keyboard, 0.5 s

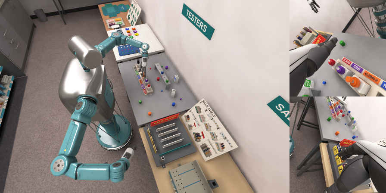R -116 927 166, 0 100 0, 42 0 91, 96, tips 15 -12 123, 21 106 124, 4 106 125. L -25 953 961, 0 100 0, 1 0 100, 29, tips 58 -103 75, 27 -142 99, 5 -152 104. Base. Camera 1114, -2 83 56, 100 2 0

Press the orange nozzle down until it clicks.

L> a8 f3 s22 k7 e1 thumb -3 -1 0 index 0 0 -1 middle 1 -1 0
